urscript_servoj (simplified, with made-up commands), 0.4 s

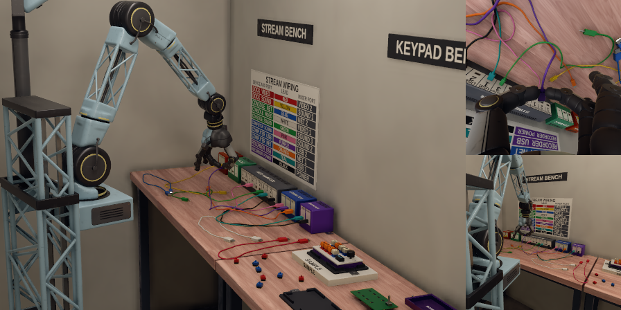R joints -1 17 4 120 12 28 -117, 663 80 137, 26 14 -96, -37 93 3, 8, tips 0 -18 159, 30 95 176, 0 13 161, -30 96 176. Torso joints 469. Base. Camera -899 -2158 818, 57 79 -23, 81 -58 1
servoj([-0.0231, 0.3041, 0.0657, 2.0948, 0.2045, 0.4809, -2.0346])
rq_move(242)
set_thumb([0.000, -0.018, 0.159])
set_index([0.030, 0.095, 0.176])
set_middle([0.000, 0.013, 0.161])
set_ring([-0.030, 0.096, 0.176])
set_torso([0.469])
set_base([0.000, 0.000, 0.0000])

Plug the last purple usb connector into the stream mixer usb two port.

servoj([0.0399, 0.3202, -0.0199, 2.1453, 0.2198, 0.4019, -1.9252])
rq_move(255)
set_thumb([0.000, -0.009, 0.154])
set_middle([0.000, -0.001, 0.153])
set_ring([-0.030, 0.095, 0.176])
set_base([0.000, 0.000, 0.0002])
